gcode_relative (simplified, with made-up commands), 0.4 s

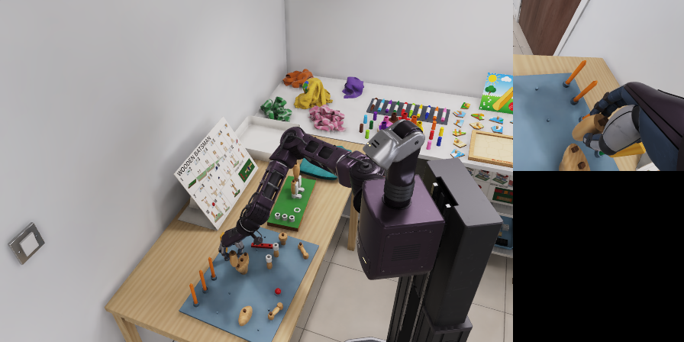R 482 -243 157, 1 0 -100, 100 -1 1, 22, tips 13 23 104, 20 57 105, 5 57 105, -9 36 47, -18 35 43. Base. Camera 392 758 1335, -1 -77 -63, -99 8 -8

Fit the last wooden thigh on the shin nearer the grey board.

G91 G1 X-49.0 Y-76.5 Z18.5 A0.1 B-0.4 C1.4 S6.9
